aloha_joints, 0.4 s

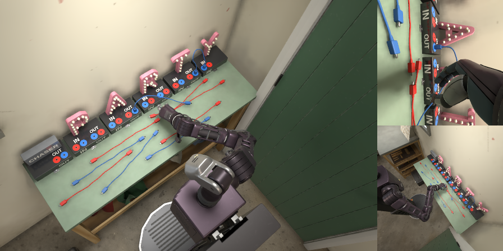R joints 13 41 -33 124 -1 -72 4, 484 -206 940, 39 -50 -77, 84 53 9, 21, tips 13 22 104, 20 56 105, 5 57 105, -9 34 56, -18 33 50. Torso joints 744. Base. Camera -16 257 2285, 26 -34 -90, -62 -78 11
[0.232, 0.711, -0.572, 2.162, -0.009, -1.249, 0.070, 0.27, 0.013, 0.022, 0.104, 0.020, 0.056, 0.105, 0.005, 0.057, 0.105, -0.009, 0.034, 0.056, -0.018, 0.033, 0.050, 0.744, 0.000, 0.000, 0.000]

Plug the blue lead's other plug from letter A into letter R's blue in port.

[0.228, 0.684, -0.428, 2.127, 0.085, -1.400, 0.214, 0.27, 0.013, 0.022, 0.104, 0.020, 0.056, 0.105, 0.005, 0.057, 0.105, -0.009, 0.034, 0.056, -0.017, 0.033, 0.050, 0.744, 0.000, 0.000, 0.000]
